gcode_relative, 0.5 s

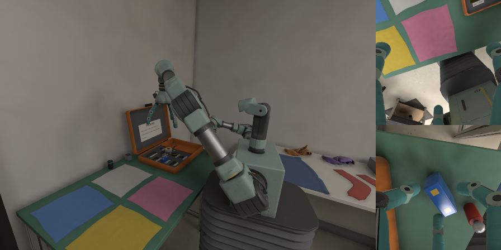R 307 -529 44, 0 1 -100, -85 53 1, 61, tips 0 -39 147, 34 19 146, -33 19 147. L 453 -1 396, 0 0 -100, 0 -100 0, 142, tips 0 82 147, 71 -41 147, -71 -41 147. Base. Camera 92 736 622, 30 -91 -28, -95 -32 4

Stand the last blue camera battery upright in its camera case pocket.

T1 G91 G1 X0.0 Y-1.2 Z0.0 A0.0 B0.0 C0.0 S44.0
T1 M100 (thumb) 0.0 9.7 0.0
T1 M100 (index) -7.6 -4.0 0.0
T1 M100 (middle) 7.7 -3.8 0.0
